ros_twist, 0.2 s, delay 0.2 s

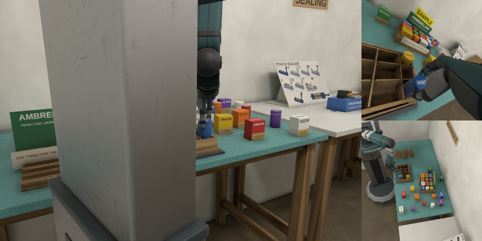R 354 254 101, 4 7 -100, 80 59 8, 40, tips 15 19 124, 21 74 125, 4 75 125. Base. Camera -257 -325 322, 64 73 -25, 75 -66 0

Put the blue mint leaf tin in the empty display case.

twist: {linear: {x: -0.004, y: 0.002, z: -0.028}, angular: {x: 0.00, y: 0.00, z: 0.00}}
gripper: {position: 0.025}
thumb: {thumb_x: 0.000, thumb_y: 0.000, thumb_z: 0.000}
index: {index_x: 0.000, index_y: 0.000, index_z: 0.000}
middle: {middle_x: 0.000, middle_y: 0.000, middle_z: 0.000}
cmd_vel: {linear: {x: 0.000, y: 0.000}, angular: {z: 0.00}}
